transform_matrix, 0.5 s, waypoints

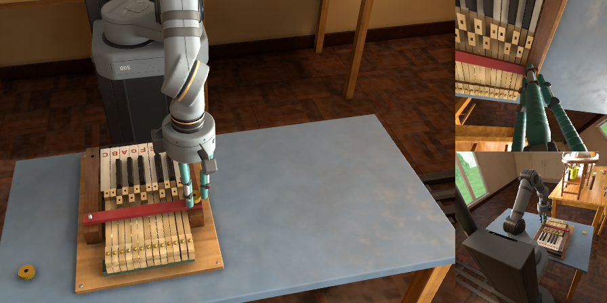R 528 97 87, 0 0 -100, -86 51 0, 28. Base. Camera 1217 46 840, -73 13 -67, 18 98 0
matrix: -0.506 -0.862 0.003 0.528 -0.862 0.506 -0.001 0.097 0.000 -0.004 -1.000 0.087; gripper: 0.028
base: 0.000 0.000 0.000

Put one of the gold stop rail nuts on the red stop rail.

matrix: -0.945 -0.328 0.005 0.528 -0.328 0.945 0.004 0.098 -0.006 0.002 -1.000 0.086; gripper: 0.038
base: 0.000 0.001 0.000
